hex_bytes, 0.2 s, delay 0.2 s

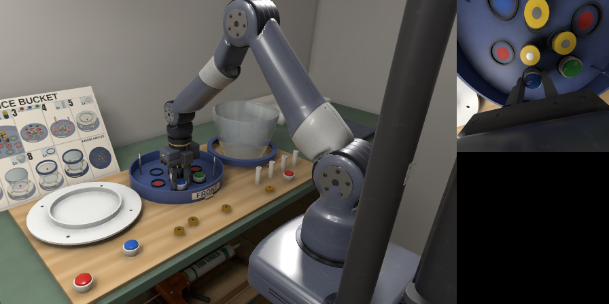R -121 541 929, 0 100 0, 75 0 66, 36. Base. Camera 583, 2 42 91, 100 -4 0

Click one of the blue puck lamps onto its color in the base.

7FC804840800800800C40800800800
